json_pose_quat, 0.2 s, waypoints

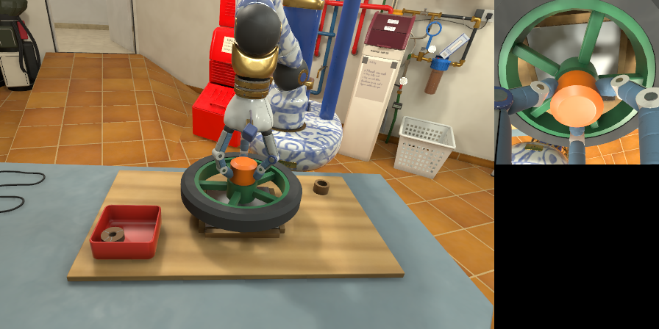R 560 -45 965, 0 0 -100, -33 -95 0, 44, tips 0 -30 145, 26 16 145, -26 16 145. Camera 1090 34 1277, -86 -12 -49, -18 98 9
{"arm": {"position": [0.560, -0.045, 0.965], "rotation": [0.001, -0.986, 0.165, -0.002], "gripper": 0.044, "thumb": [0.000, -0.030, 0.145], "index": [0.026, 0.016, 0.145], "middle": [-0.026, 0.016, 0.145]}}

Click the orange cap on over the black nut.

{"arm": {"position": [0.559, -0.045, 0.947], "rotation": [0.001, -0.986, 0.165, 0.002], "gripper": 0.029, "thumb": [0.000, 0.001, 0.130], "index": [-0.012, -0.006, 0.119], "middle": [0.012, -0.007, 0.119]}}
